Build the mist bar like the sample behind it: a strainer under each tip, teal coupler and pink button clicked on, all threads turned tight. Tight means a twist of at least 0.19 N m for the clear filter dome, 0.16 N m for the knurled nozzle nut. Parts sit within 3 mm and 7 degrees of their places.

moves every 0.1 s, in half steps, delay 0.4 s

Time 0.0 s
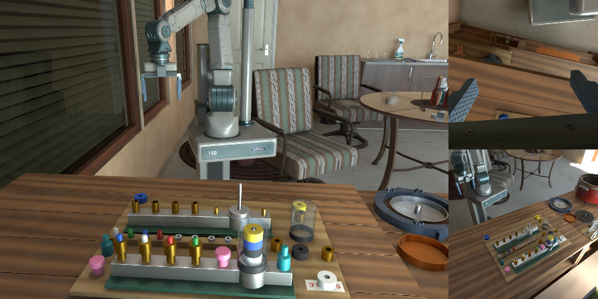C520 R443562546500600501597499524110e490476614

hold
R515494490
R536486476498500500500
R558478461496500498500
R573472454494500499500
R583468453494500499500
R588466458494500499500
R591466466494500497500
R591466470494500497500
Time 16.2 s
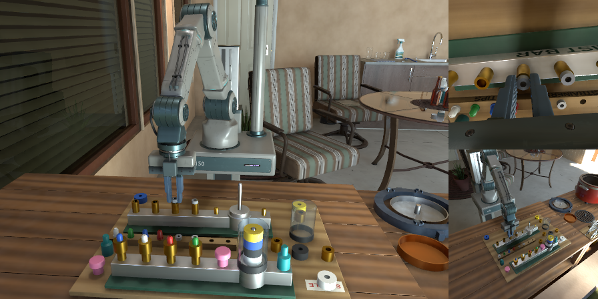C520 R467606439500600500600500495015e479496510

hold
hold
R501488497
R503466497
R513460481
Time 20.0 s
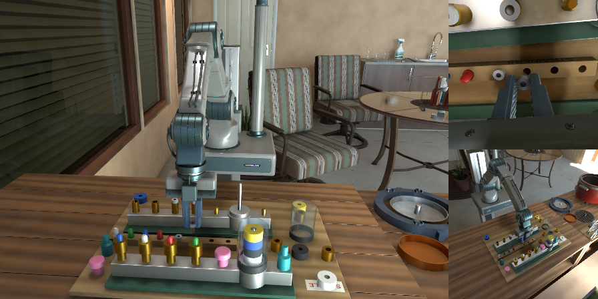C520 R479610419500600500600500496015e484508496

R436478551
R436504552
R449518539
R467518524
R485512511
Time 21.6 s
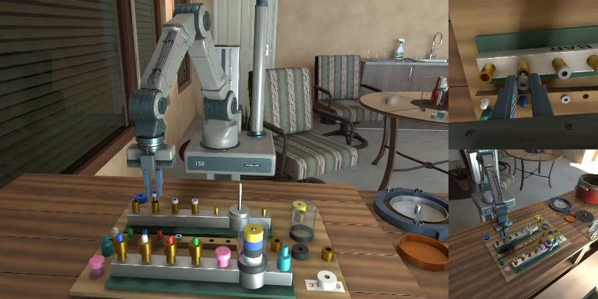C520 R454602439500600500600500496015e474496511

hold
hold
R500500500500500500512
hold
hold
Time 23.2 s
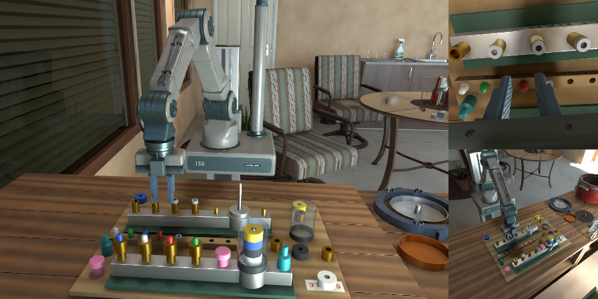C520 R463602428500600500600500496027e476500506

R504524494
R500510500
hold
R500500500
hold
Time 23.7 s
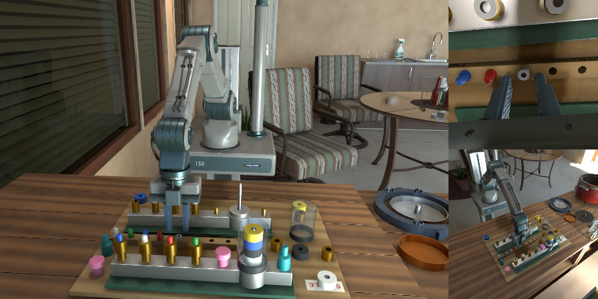C520 R471614418500600500600500496027e480511494

R500506500
R500518500
R500526500
R500522500
R500514500
hold
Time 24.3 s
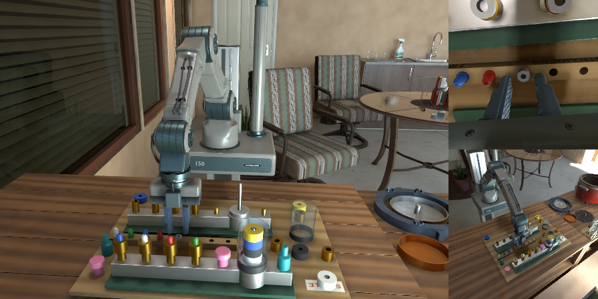C520 R471616418500600500600500496027e480512493

hold
R500498500500500500485
hold
hold
hold
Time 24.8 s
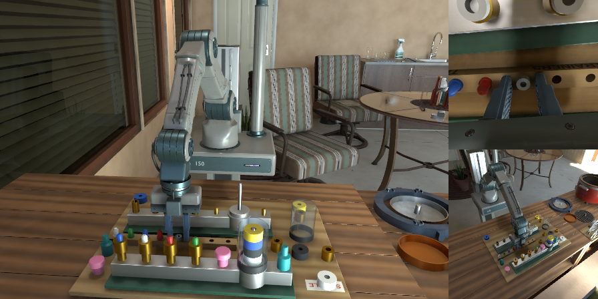C520 R471620418500600500600500496027e480514492

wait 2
R500472500
R497444503
R485434511
R471440522
R450444534
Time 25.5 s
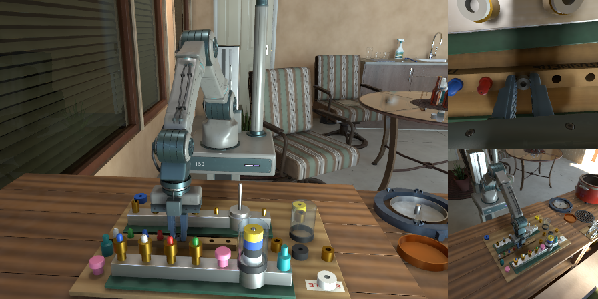C520 R471620418500600500600500496015e480514492

R435446545
R428450550
R429458552e468468545
R429482552
R428508550
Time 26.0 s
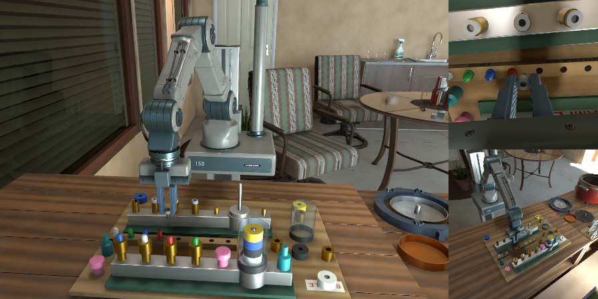C520 R463603424500600500600500496015e478505500

R445522538
R463522526
R483514512
hold
R500500500
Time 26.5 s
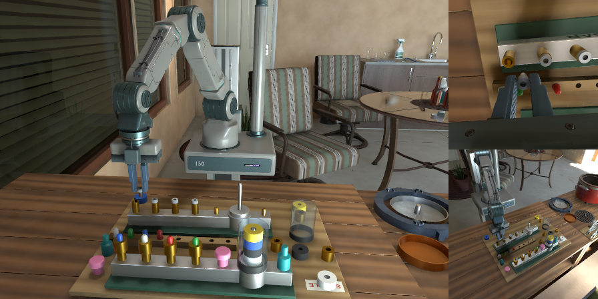C520 R444598437500600500600500496015e470497511

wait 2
R499508498
R499514498
R500520500
R501520502
R500518500
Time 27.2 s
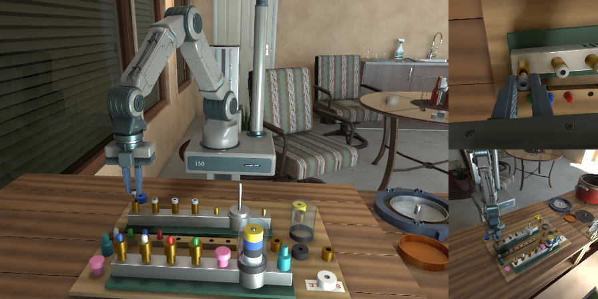C520 R441601440500600500600500496015e467498512

R500516500
hold
hold
R500500500
hold
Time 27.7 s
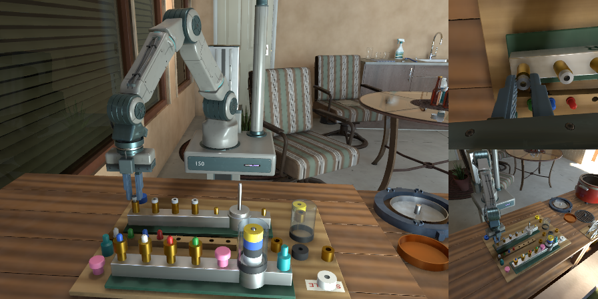C520 R441605440500600500600500496015e467499510

R500500500500500500512
hold
hold
hold
R499498498
R495482489
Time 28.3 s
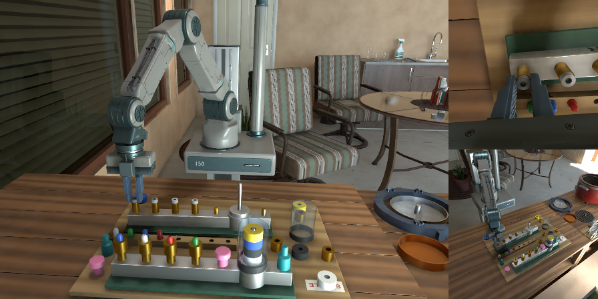C520 R441606440500600500600500496028e466500510

R490470474500500500497
R481486454
R476514438
R473534436
R477540445
R484532461
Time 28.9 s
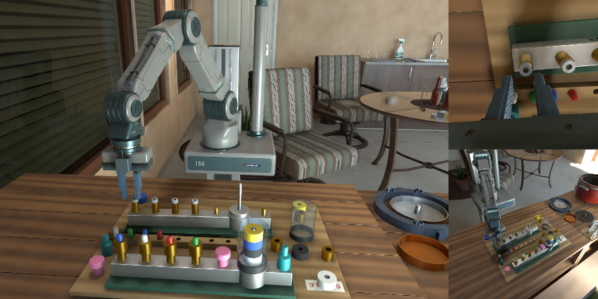C520 R439603434500600500600500496024e465502507

R491522476
R495510489
hold
hold
hold
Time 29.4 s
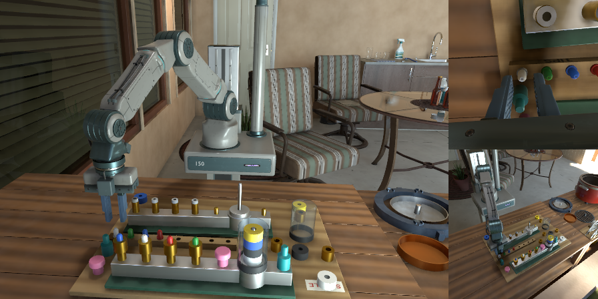C520 R434611422500600500600500496024e462514498

R500516500
R500534500
R500538500
R500528500
R500516500
hold
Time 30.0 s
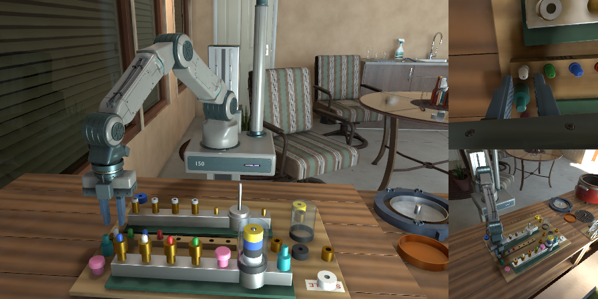C520 R433614421500600500600500496024e461517495

hold
R500498500500500500485
hold
hold
hold
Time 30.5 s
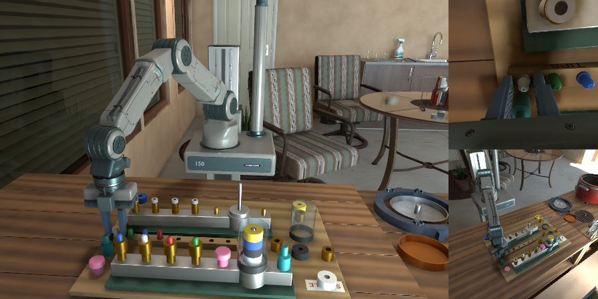C520 R433619421500600500600500496024e460519494

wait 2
R500488500
R503474503
R515458513
R530448526
R545442541
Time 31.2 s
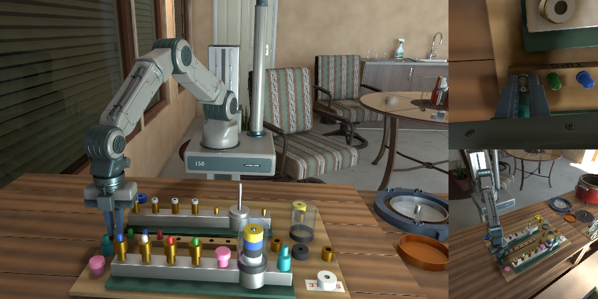C520 R433619421500600500600500496011e460519494

R559442552
R566448558
R563458557
R549480544
R531500530
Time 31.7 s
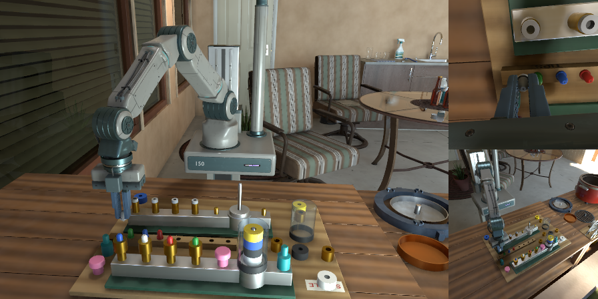C520 R439608426500600500600500496011e465509501

R516508515
hold
hold
hold
R499506498
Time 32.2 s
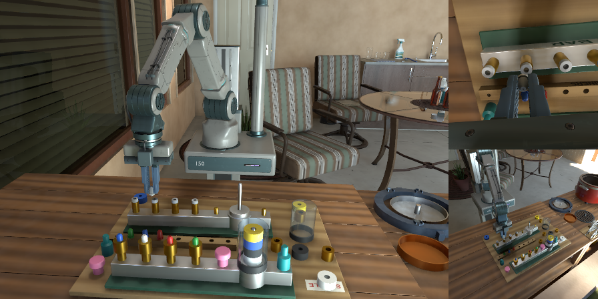C520 R453600439500600500600500496011e473495512

R500514500
R500516500
R498514501
R500510500
R500504500
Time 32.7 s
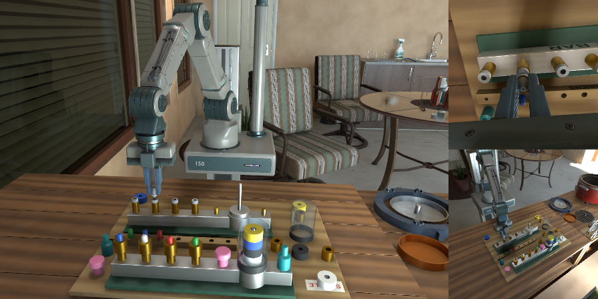C520 R454601439500600500600500496011e473495512

hold
hold
hold
R500500500500500500513
hold
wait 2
